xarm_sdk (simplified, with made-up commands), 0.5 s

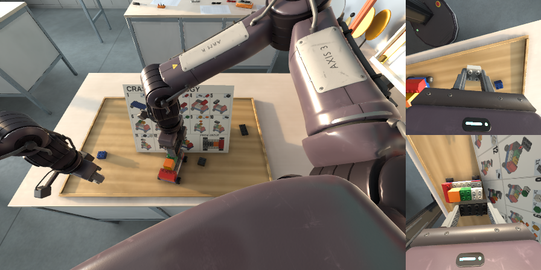R 430 -63 158, -1 0 -100, 79 -61 -1, 63. L 447 231 127, 1 -1 -100, 69 72 0, 31. Base. Head -25 57. Camera 121 -27 681, 50 -23 -84, -42 -91 0
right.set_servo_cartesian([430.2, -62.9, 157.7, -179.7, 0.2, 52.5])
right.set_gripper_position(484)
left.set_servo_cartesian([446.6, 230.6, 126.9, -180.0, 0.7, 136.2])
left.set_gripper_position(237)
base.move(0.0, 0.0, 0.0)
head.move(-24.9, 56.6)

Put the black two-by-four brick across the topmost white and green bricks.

right.set_servo_cartesian([438.8, -41.7, 139.6, -179.5, -0.2, 51.7])
right.set_gripper_position(391)
left.set_servo_cartesian([446.3, 229.9, 127.3, -180.0, 0.7, 136.2])
left.set_gripper_position(143)
base.move(0.0, 0.1, 0.0)
